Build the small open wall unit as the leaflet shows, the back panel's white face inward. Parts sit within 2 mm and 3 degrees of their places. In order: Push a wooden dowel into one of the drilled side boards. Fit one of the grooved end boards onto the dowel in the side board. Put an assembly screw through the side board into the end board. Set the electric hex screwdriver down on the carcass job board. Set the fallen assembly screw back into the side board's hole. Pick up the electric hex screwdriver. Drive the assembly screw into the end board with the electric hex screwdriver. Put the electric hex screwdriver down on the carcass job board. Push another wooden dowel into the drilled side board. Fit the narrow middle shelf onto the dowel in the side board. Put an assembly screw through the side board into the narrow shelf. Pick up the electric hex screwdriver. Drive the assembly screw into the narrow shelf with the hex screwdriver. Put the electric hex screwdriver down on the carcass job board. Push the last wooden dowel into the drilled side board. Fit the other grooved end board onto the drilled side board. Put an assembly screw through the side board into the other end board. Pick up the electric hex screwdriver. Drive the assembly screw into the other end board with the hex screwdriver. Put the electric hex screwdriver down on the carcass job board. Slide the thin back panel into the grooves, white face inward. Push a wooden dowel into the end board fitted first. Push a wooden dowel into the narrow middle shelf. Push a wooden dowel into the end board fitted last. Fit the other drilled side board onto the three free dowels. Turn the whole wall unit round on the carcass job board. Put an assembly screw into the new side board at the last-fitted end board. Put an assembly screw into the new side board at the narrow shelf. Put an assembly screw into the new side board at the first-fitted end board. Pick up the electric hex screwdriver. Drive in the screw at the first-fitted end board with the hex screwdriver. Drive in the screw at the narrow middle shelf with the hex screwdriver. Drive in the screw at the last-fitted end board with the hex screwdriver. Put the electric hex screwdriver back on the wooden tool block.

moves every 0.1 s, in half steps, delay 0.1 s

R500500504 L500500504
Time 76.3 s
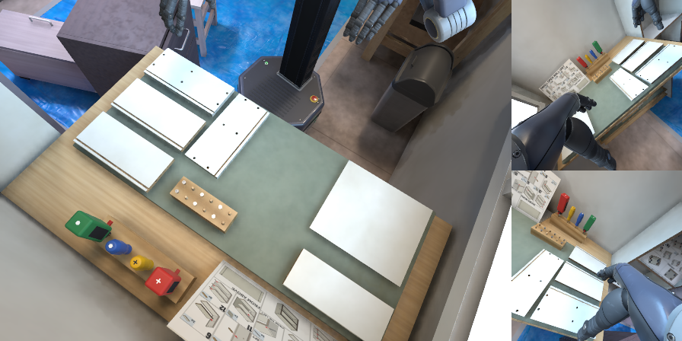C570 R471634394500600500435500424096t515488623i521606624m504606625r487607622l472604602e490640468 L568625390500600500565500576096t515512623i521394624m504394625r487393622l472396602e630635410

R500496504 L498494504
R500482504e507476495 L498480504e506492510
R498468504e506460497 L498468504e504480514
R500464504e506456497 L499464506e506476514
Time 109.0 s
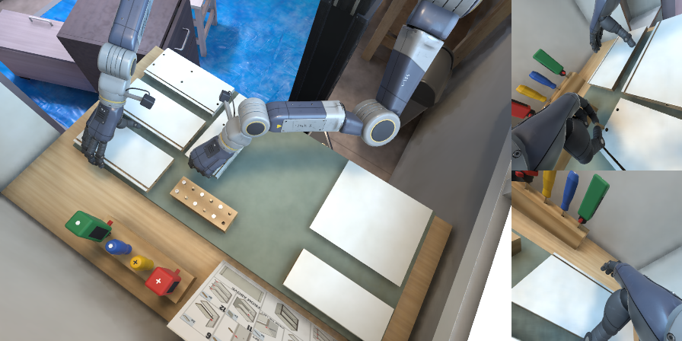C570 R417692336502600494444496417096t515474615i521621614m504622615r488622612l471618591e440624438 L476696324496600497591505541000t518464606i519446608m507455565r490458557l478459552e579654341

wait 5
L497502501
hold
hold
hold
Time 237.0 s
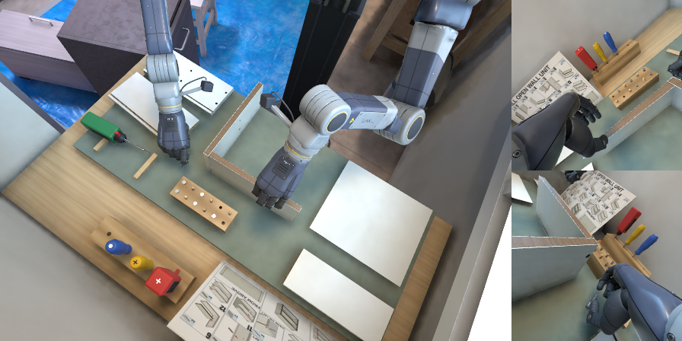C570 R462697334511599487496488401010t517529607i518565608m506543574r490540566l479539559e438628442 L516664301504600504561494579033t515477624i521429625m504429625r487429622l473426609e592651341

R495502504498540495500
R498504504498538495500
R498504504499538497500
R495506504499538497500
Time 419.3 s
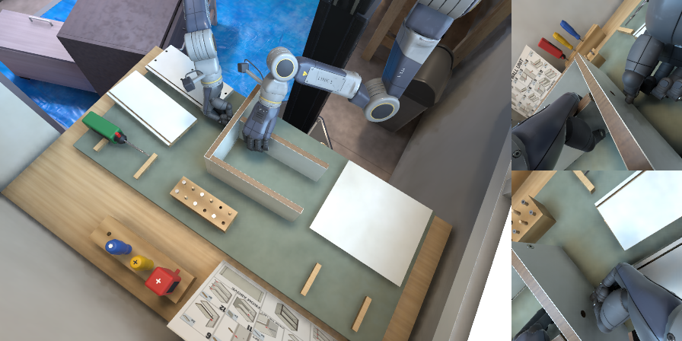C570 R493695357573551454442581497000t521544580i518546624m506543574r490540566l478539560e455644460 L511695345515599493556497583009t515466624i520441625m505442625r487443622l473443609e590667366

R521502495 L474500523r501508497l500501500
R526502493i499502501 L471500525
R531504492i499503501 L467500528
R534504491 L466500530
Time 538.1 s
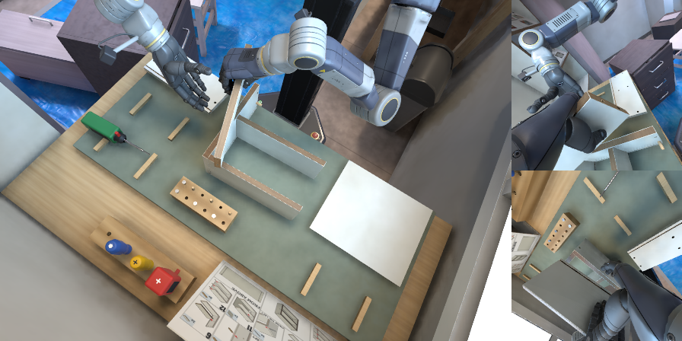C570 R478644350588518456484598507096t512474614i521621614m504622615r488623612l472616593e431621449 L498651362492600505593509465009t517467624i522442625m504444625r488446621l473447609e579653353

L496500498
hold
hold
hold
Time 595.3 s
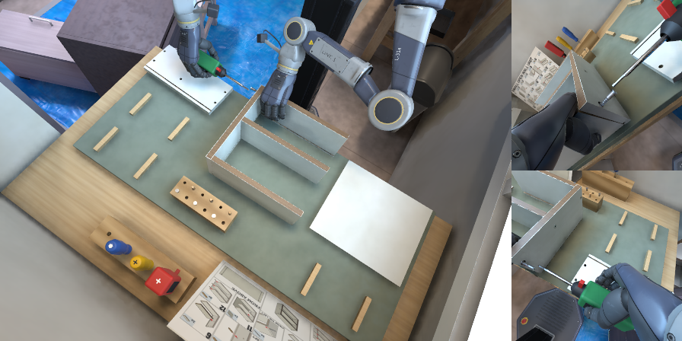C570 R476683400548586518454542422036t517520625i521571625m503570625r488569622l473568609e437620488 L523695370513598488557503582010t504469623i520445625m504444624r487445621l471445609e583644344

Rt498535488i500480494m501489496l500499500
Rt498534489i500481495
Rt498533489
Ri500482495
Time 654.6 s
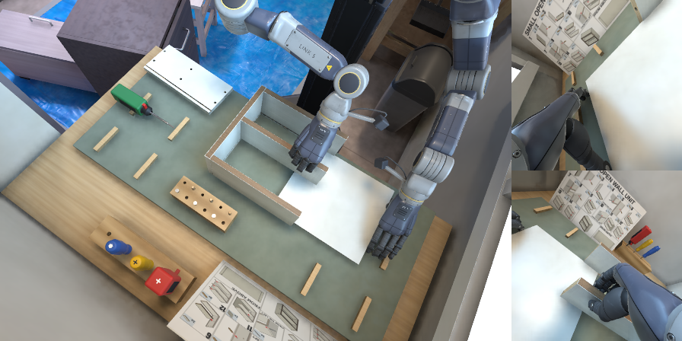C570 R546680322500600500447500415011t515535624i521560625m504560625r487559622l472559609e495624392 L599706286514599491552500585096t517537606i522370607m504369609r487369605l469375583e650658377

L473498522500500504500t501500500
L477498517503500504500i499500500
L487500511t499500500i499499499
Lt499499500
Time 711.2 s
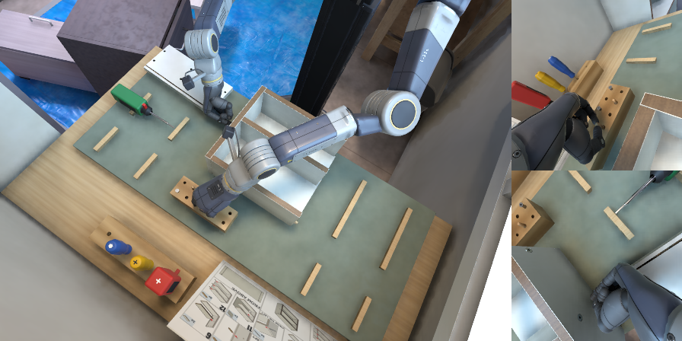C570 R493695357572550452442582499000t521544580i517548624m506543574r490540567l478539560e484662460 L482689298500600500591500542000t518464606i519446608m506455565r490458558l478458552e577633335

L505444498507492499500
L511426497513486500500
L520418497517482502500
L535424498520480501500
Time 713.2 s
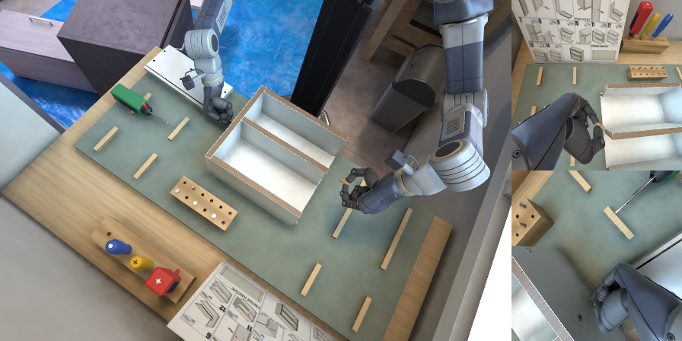C570 R493695357572550452442582499000t521544580i517548624m506543574r490540567l478539560e483662460 L564662302462570561527445579000t518464606i519446608m506455565r490458558l478458552e632646349

L532528508524474501500
L513534509525474500500e509512521
L504538509525474500500
L503538508525472500500
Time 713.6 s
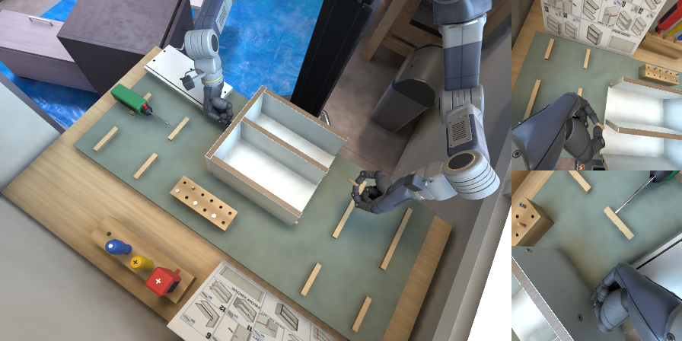C570 R493695357572550452442582499000t521544580i517548624m506543574r490540567l478539560e483662460 L569668304448557564512431571000t518464606i519446608m506455565r490458558l478458552e633650354

L503540511525472500500
L503538511524474501500
L503538511522474500500
L502538510522472500500
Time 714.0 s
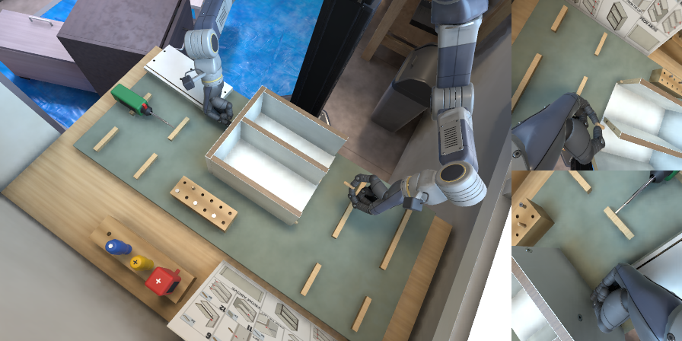C570 R493695357572550452442582499000t521544580i517548624m506543574r490540567l478539560e483662460 L569676305434545561499419558000t518464606i519446608m506455565r490458558l478458552e631655360

L501540512522472500500
L500544513522476500500
L493550514518480500500
L484558518512486499500e493512521
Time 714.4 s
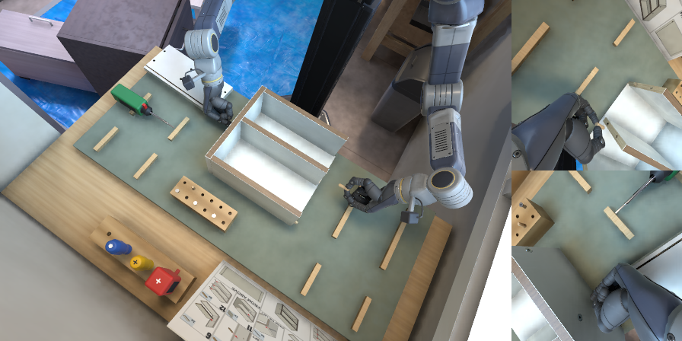C570 R493695357572550452442582499000t521544580i517548624m506543574r490540567l478539560e483662460 L568686307423534554490410543000t518464606i519446608m506455565r490458558l478458552e628659366

L480556521505492498500
L478544520
L479530518500500500500t499497498i501504498r499499499
L484514514
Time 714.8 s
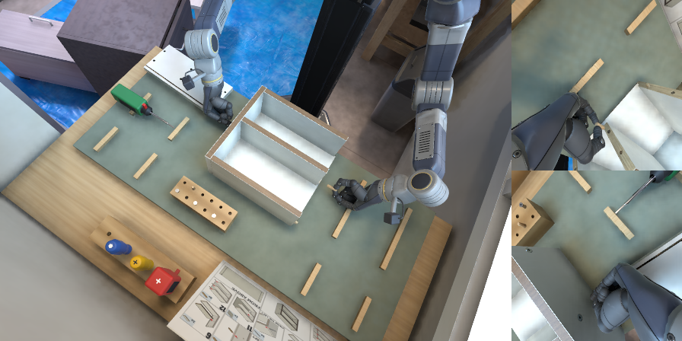C570 R493695357572550452442582499000t521544580i517548624m506543574r490540567l478539560e483662460 L563695311421533552489409540000t518464606i519446608m506455565r490458558l478458552e625662370

L491504509
hold
hold
hold
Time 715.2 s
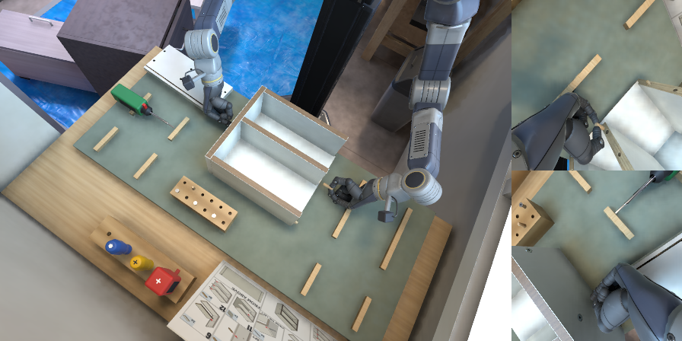C570 R493695357572550452442582499000t521544580i517548624m506543574r490540567l478539560e483662460 L562696311421533552488409540000t517464606i519446608m506455565r490457557l478458552e625662371

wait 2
R501502503 L496502507500498500500
R504502502 L494502511499496502500
R504502502 L493500512
R504502502 L492500511
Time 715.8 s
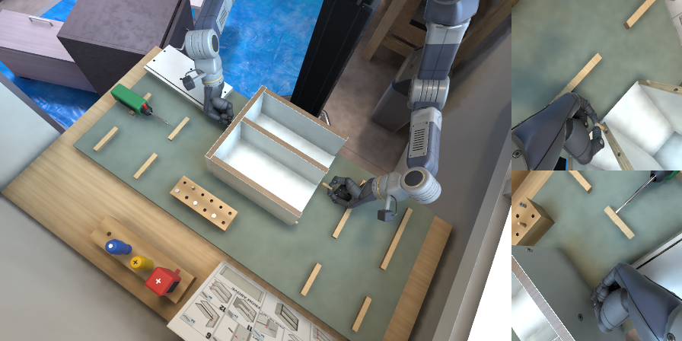C570 R494695357572550452442582499000t521544580i517548624m506543574r490540567l478539560e484662460 L562696312420532551488409540000t517464606i519446608m506455565r490457557l478458552e624663372

hold
L497502505
hold
hold
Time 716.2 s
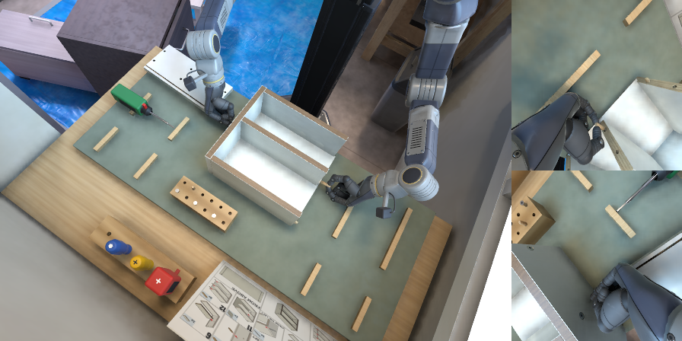C570 R494695357572550452442582499000t521544580i517548624m506543574r490540567l478539560e484662460 L561696313420532551488409540000t517464606i519446608m506455565r490457557l478458552e624663373

Lt501497499
hold
R499502502 L498500504
hold
R501502503 L495500506
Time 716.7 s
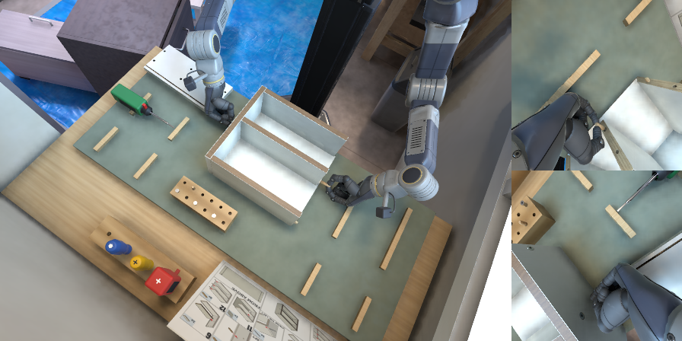C570 R494695356572550452442582499000t521544580i517548624m506543574r490540567l478539560e483662460 L561696313420532551489409540000t517464606i519446608m506455565r490457557l478458552e624663373

R501502503 L494500508
R501502503 L491502509501498503500
L492506507505498507500
L495508506507500508500
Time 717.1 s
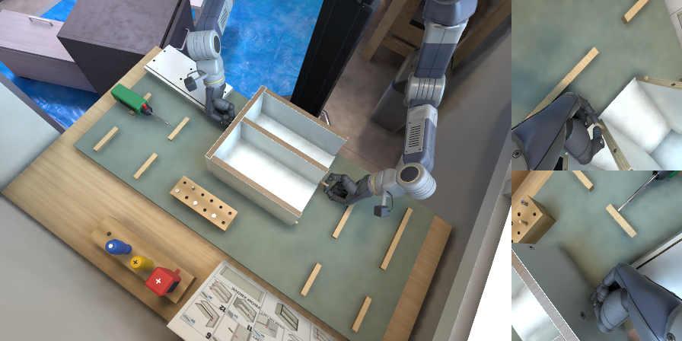C570 R495695356572550452442582499000t521544580i517548624m506543574r490540567l478539560e484662460 L559696314419530550490408539000t517464606i519446608m506455565r490457557l478458552e623664374

L497508505507500508500
L497506505503500506500
L497504505
L497504505
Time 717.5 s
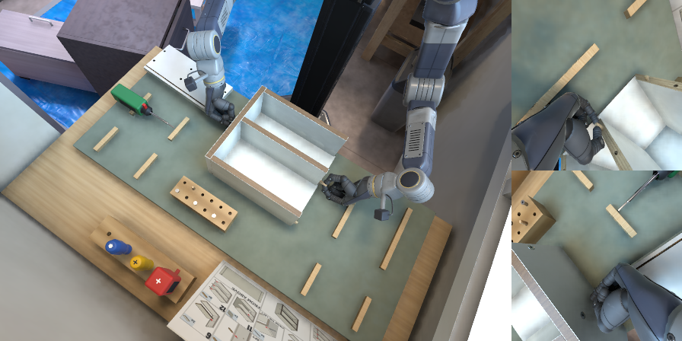C570 R495695356572550452442582499000t521544580i517548624m506543574r490540567l478539560e484662460 L559697314418524551495407535000t517465606i519447608m506455565r490457557l478458552e623664374

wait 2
L496504507
hold
L494502508
L493502510
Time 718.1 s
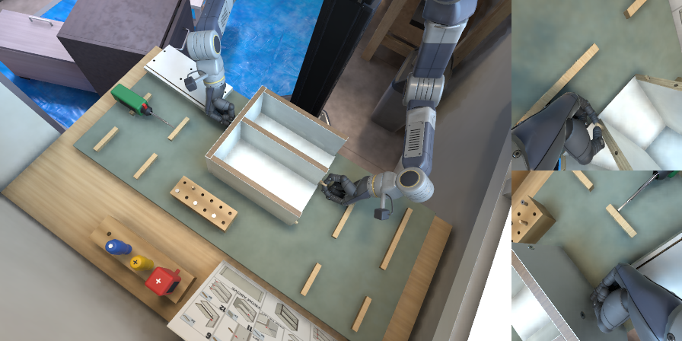C570 R495695356572550452442582499000t521544580i517548624m506543574r490540567l478539560e484662460 L558697315418524551495407536000t517465606i519447608m506455565r490457557l478458552e622664374

hold
L497502505
hold
Lt502497499
Lt502495498i501504497
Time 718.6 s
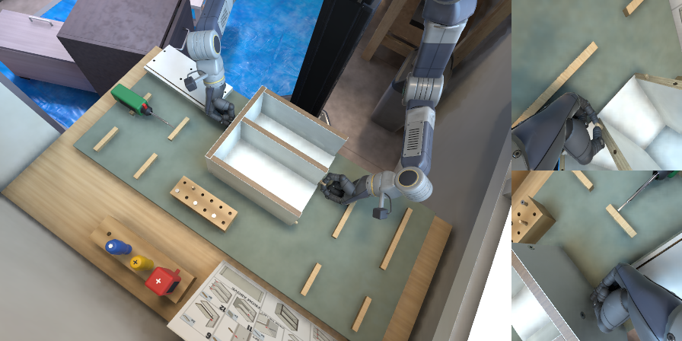C570 R495695356572550452442582499000t521544580i517548624m506543574r490540567l478539560e484662460 L558697315418524551495407536000t517465606i519447608m506455565r490457557l478458552e622664374

L496502507t502493497i501506496m500500499
L495502506r500500499l500500499
L494502508m500500499
L494502508m500500499
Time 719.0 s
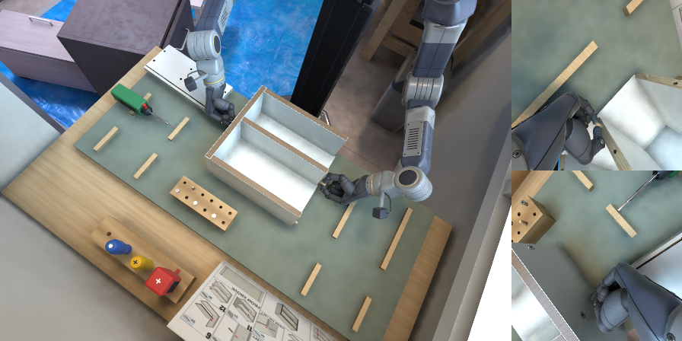C570 R495695356572550452442582499000t521544580i517548624m506543574r490540567l478539560e484662460 L558697315418524551495407536000t518465606i519447608m506455564r490458557l478458552e622664375

L494502508
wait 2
L495502506t501496499i501503498
L497502505t499500500i500501500
Lt500502500i500499500
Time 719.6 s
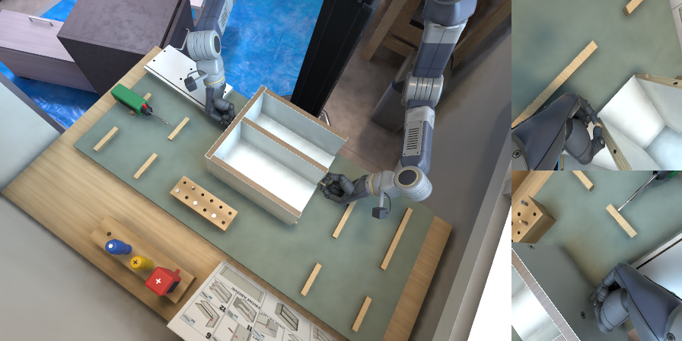C570 R495695356572550452442582499000t521544580i517548624m506543574r490540567l478539560e484662460 L558697315418524551495407535000t518465606i519447608m506455563r490458556l478458551e622664375

L498502504t500503501i499497500
L501502503t501505502i500496500
Lt500504500i499495500
R497502505 L504504502502500501500t500500499i499494500
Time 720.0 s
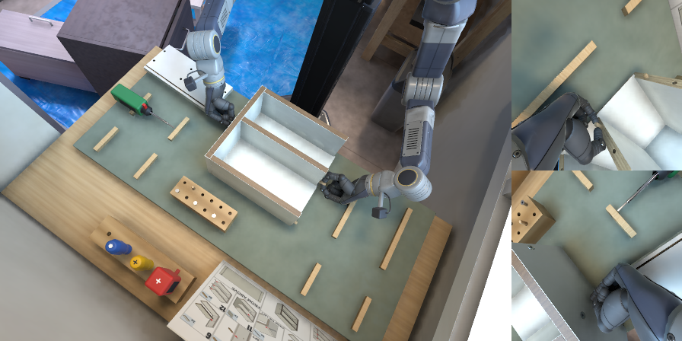C570 R495695356572550452442582499000t521544580i517548624m506543574r490540567l478539560e484662460 L557697315418524551495407536004t518469607i519446607m506455563r490458556l478458551e622664375

R492502507 L506504497
R487502511 L516502491i499494501
R484504514e490496502 L526498484i499493501
R490502511e489496499 L529496484
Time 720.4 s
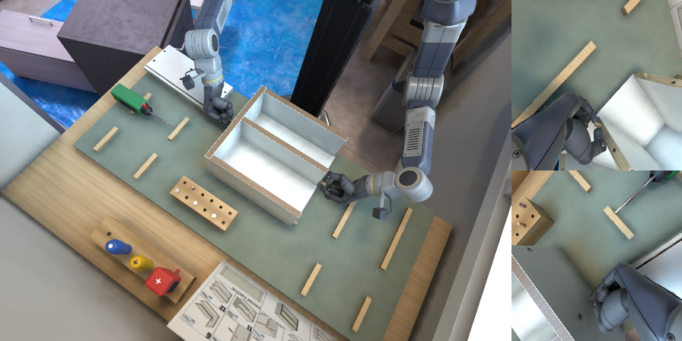C570 R493695358572550452443582499000t521544580i517548624m506543574r490540567l478539560e483662461 L559696314418524552495407535004t518468606i519443607m506455563r490458556l478458551e623664373

Re495498493 L522494489
R498502504 L512496495
Lm500500501
Lm500501505r500501504l500500503
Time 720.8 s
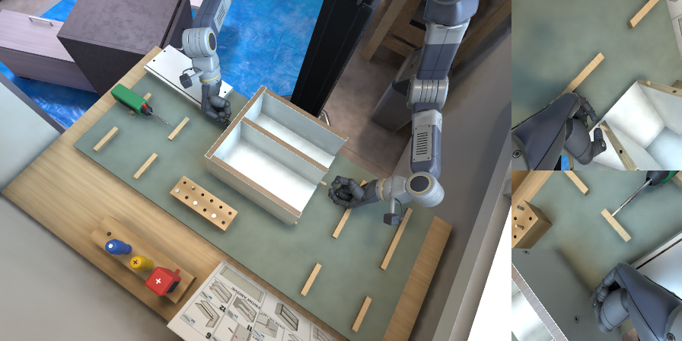C570 R492695358572550452442582499000t521544580i517548624m506543574r490540567l478539560e483662461 L563696311418523552495406535007t518468606i518438608m506455563r490458556l478458551e624663372

Lm500500506l500501504
Lt500500501m500500506r500503504l501503504
Lm500500506r500501505l501502504
Lm500501505l501501504
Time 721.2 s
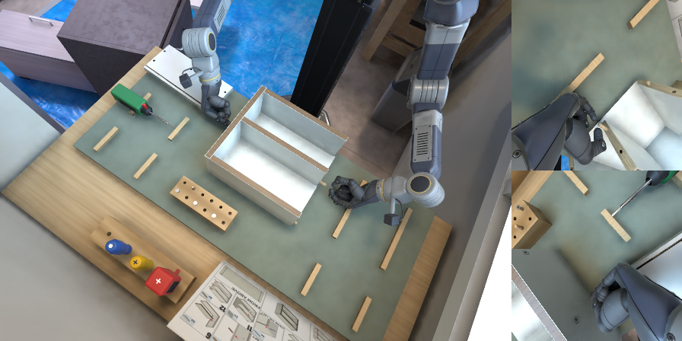C570 R492695358572550452442582499000t521544580i517548624m506543574r490540567l478539560e483662461 L563695311418523552495406535007t518468606i518438608m506456570r490460561l478461556e624663372

R502502501 L498500508r500499503
R504502500 L498500512r500500502
R508502497 L496500516l500500501
R509502496 L494500515r500500501
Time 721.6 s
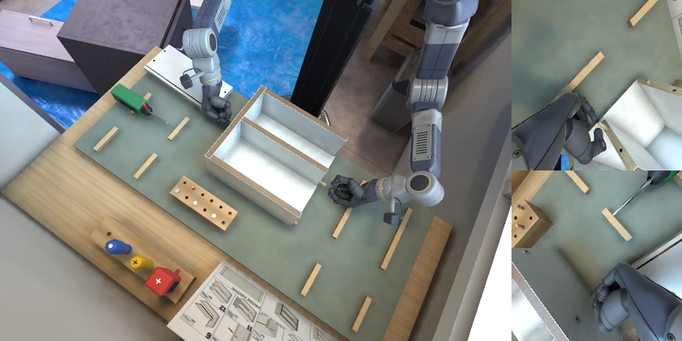C570 R493695358572550452442582499000t521544580i517548624m506543574r490540567l478539560e483662461 L563695313418523552495406535006t518468607i518438608m506457574r490460565l479461559e624664373

R508502497 L493500512
R504502500 L495500509
R502502501 L496500507
hold
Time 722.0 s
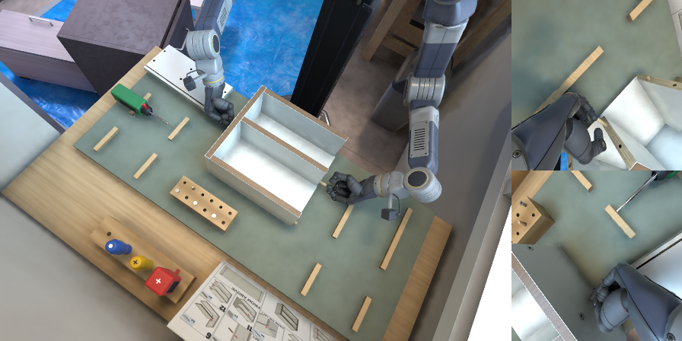C570 R494695357572550452443582499000t521544580i517548624m506543574r490540567l478539560e483662460 L562695314418523552495406535006t518468607i518438608m506457574r490460566l478461560e623664375

hold
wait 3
L497500505
L495500506e511494492
L495500506
